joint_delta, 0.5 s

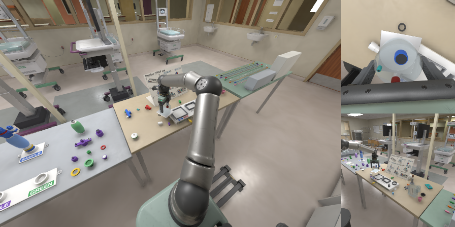R joints 52 50 52 83 -41 67 -28, 596 -206 126, 0 0 -100, 57 -82 -1, 90. Torso joints 489. Base. Camera 2 107 705, 61 -38 -69, -52 -85 0

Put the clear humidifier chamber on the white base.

R571538559483444532158497
